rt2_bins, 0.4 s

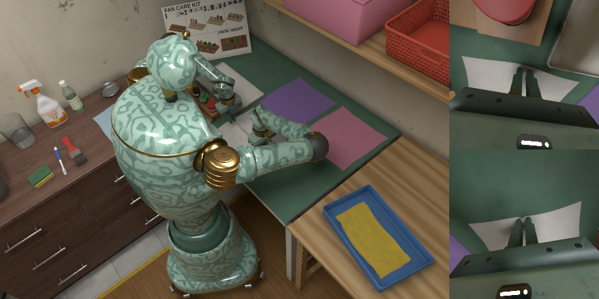R 372 -31 14, 0 3 -100, -100 2 0, 7. L 376 193 14, 0 -3 -100, 100 -2 0, 9. Base. Camera -166 -788 1237, 27 56 -79, 80 -59 -14

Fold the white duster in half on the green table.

0 128 128 127 128 128 128 253 128 128 136 128 128 128 174 128 128 128
